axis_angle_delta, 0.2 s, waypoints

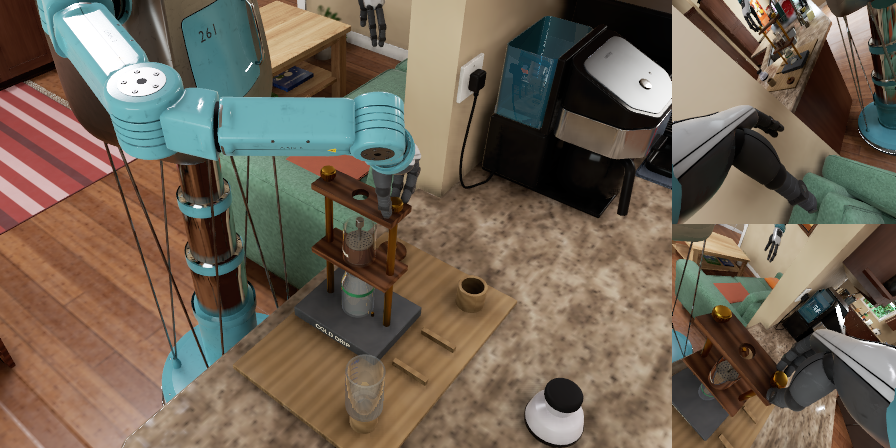R 533 -202 328, 0 0 -100, 6 100 0, 29, tips 15 25 124, 21 69 125, 4 69 125. L 200 510 244, 0 0 -100, -64 77 0, 96, tips 15 12 123, 21 -106 124, 4 -106 125. Base. Camera 772 -912 938, -32 68 -66, 91 42 -1

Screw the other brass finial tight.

right position: 0.0 0.0 -0.1; rotation: 0.00 0.00 -1.00 2.1; gripper: 0.9; thumb: 0.0 1.1 0.0; index: 0.0 -1.1 0.0; middle: 0.0 -1.2 0.0
left position: 0.0 0.0 0.0
base: 0.0 0.0 0.0
